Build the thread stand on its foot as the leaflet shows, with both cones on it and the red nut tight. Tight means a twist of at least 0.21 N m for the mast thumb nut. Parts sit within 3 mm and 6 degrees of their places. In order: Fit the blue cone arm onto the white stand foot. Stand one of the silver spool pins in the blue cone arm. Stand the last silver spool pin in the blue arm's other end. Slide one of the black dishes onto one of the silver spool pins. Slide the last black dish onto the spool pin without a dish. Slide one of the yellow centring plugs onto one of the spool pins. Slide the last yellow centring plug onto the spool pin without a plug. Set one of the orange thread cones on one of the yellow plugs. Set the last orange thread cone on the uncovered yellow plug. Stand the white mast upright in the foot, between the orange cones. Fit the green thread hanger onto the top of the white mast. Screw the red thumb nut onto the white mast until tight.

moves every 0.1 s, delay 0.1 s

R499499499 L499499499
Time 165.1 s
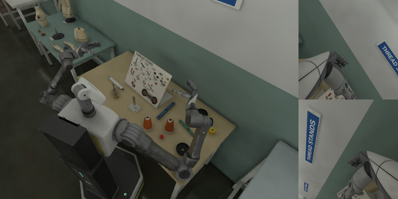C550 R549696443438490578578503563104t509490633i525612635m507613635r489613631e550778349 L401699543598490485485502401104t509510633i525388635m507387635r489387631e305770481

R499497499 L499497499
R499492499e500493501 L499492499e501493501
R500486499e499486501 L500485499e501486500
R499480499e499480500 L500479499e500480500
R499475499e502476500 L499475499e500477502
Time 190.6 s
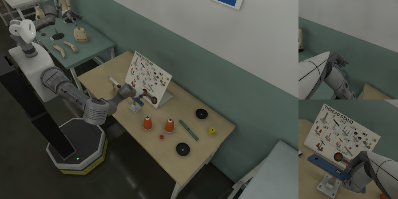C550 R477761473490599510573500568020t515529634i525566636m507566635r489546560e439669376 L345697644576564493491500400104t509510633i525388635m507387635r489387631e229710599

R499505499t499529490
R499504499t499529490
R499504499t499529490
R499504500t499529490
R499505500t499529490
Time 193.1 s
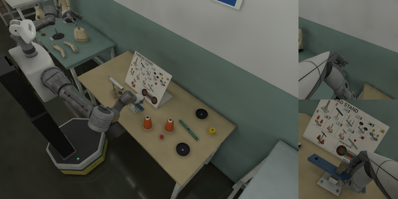C550 R477777473490599510573500568020t515529634i525566636m507566635r489546560e441684375 L345697644576564493491500400104t509510633i525388635m507387635r489387631e229710599

R499504499t498529490
R499505499t498529490
R499504500t498529490
R499504500t498529490
R499503499t497529490
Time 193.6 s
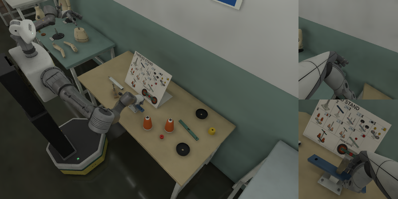C550 R477780473490599510573500568020t515529634i525566636m507566635r489546560e442687375 L345697644576564493491500400104t509510633i525388635m507387635r489387631e229710599

R499502499t497529490
Rt497529490m499489496
Rt497529490
Rt497529490
Rt497529490i498483493
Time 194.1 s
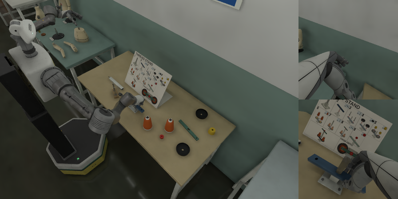C550 R476781473490599510573500568020t515529634i525566636m507566636r489546560e441689375 L345697644576564493491500400104t509510633i525388635m506387635r489387631e229710599

Rt497529490
Rt497529490
Rt497529490
Rt497529490i497483494
R499499499t497529490
Rt497529490
Rt498515496i498491497m500494498
Rt500499500i500500499m500499500
Ri500501500m500501500
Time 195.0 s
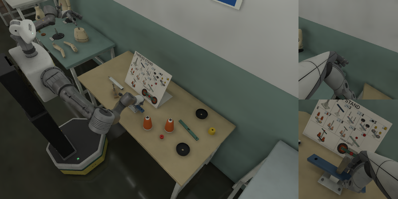C550 R477781473490599510573500568021t515529634i526566636m507566636r489546560e441689375 L345697644576564493491500400104t509510633i525388635m507387635r489387631e229710599

hold
Rt500500499i500501500m500501500
R500500500m500501500
Rt499496500i500505500m500505500r500500501
Rt499493500i499510499m500509499r500498505
R499499499t499493500i499510499m500510499r500497507
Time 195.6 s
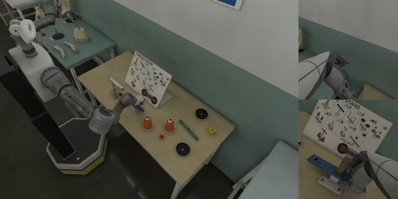C550 R477781473490599510573500568027t515526634i527569636m507569636r489546560e442689376 L345697644576564493491500400104t509510633i525388635m507387635r489387631e229710599

Rt500497500i499506500r500497507
Rt500501500r500499506
hold
Rt500502500
Rr500500501
